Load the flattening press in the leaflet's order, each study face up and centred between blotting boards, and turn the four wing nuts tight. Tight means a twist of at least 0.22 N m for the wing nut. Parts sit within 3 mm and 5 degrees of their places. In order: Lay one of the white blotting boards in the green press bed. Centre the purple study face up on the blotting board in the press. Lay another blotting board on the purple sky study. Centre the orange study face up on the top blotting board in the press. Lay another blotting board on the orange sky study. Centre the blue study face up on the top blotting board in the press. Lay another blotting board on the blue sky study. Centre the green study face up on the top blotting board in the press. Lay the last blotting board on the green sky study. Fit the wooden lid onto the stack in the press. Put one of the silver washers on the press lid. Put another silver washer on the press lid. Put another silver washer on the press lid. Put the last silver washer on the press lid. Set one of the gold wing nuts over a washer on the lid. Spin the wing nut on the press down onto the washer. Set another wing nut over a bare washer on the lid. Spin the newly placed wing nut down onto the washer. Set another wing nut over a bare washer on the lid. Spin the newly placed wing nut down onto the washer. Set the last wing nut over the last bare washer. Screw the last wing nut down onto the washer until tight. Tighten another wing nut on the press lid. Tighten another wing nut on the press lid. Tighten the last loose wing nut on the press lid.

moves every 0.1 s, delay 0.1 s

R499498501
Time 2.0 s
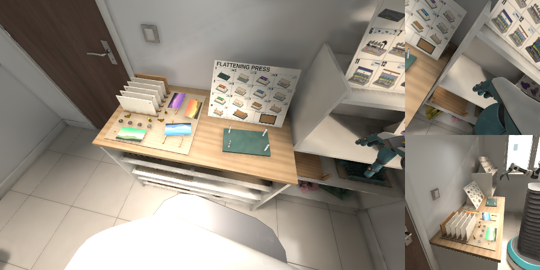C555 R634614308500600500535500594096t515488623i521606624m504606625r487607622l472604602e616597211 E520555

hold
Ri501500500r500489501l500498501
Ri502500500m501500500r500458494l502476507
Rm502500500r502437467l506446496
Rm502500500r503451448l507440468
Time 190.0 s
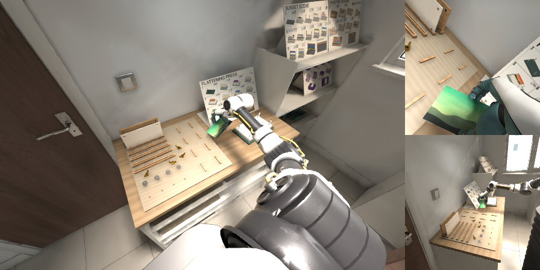C547 R530652414500600500429500571060t515511624i524584626m506588625r490542558l478541552e570604321 E460546

B501451470
B501452470
B501456472
B501461476
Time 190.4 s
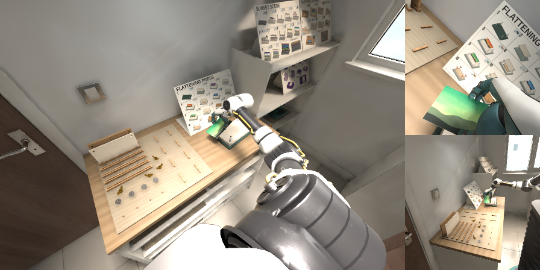C547 R530651414500600500429500571060t515511624i524584626m506588625r490542558l478541552e569604321 E460546

B501466480
B501472483
B501480488
B501488493
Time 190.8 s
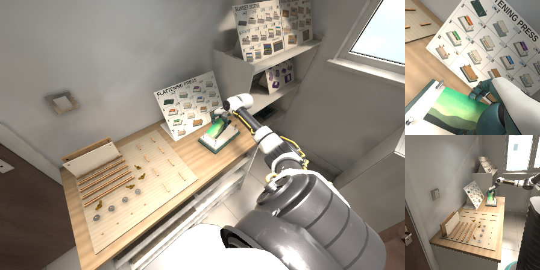C547 R529651413500600500429500570060t515511624i524584626m506588625r490542558l478541552e569604320 E460546

hold
hold
R499498498 B500500500
R498502497
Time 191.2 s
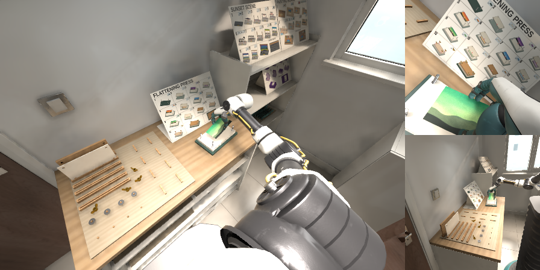C547 R529651413500600500429500570060t515511624i524584626m506588625r490542558l478541552e569604320 E460546

R497508497
R496515497500501500500
R495520496
R496522496
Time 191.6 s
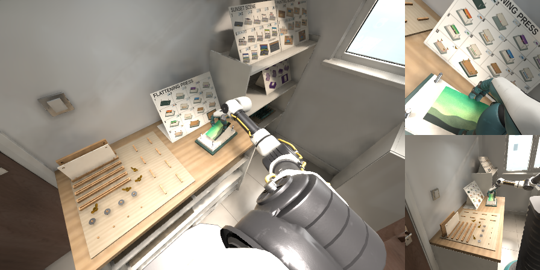C547 R528655413500600500429500571060t515511624i524584626m506588625r490542558l478541552e568606320 E460546

R498520497
R499515499
R499510499
R500505499
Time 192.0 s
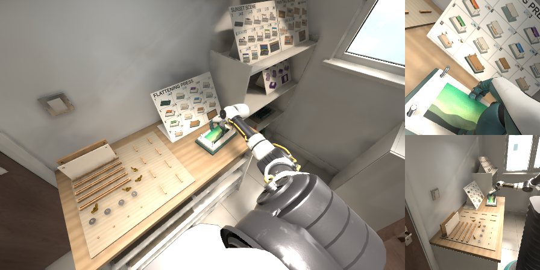C547 R527664413500600500430500571060t515511624i524584626m506588625r490542558l478541552e564609319 E460546

R500502499t500506500i500497500m500494500
Rt500496500i500500499m500498500r500498508l501498507
Rt500495500
hold
